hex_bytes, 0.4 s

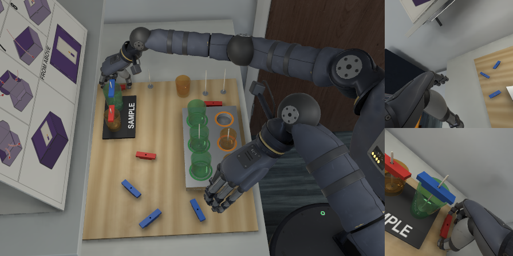R -263 1114 973, 0 100 1, -100 0 -7, 44, tips 15 7 125, 15 87 126, 7 44 74, -10 40 66, -22 39 59. L 82 795 426, 0 100 0, 89 0 45, 96, tips 15 12 123, 21 -106 124, 4 -106 125, -13 -107 122, -28 -104 102. Camera 1140, 0 81 58, 100 0 0

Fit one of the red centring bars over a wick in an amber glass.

7FF8017E3800800800C548018457F47FF7B77F48008017D98008007D88088007DF800800800800800800000800800800800800800800800800800800800800800800
